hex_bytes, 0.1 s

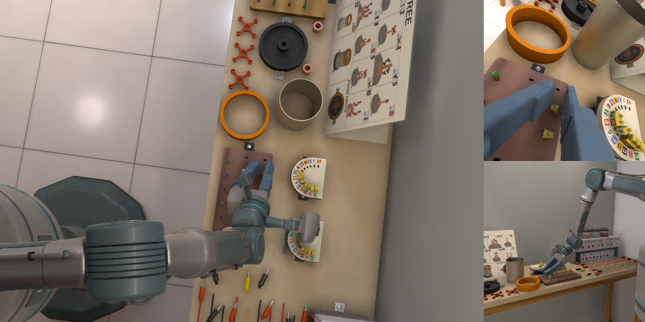R 74 1261 149, 24 67 71, 97 -20 -14, 15. Base. Camera 1301, 1 99 13, 100 -1 0

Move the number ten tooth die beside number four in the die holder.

7E97F580F800800800D4A800800800
